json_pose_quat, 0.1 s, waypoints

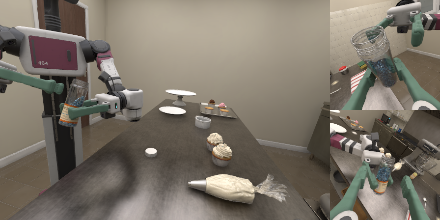R 582 10 245, 20 94 -29, 97 -14 21, 76. L 601 45 188, 35 -94 -6, -94 -35 -3, 37. Camera 1045 43 318, -81 53 -27, 52 85 10
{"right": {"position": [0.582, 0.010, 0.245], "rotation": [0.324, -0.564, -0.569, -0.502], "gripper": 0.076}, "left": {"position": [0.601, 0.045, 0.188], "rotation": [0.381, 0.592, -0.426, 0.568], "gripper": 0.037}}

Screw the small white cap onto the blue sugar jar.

{"right": {"position": [0.585, 0.029, 0.239], "gripper": 0.036}, "left": {"position": [0.601, 0.046, 0.188], "rotation": [0.382, 0.593, -0.425, 0.568], "gripper": 0.031}}
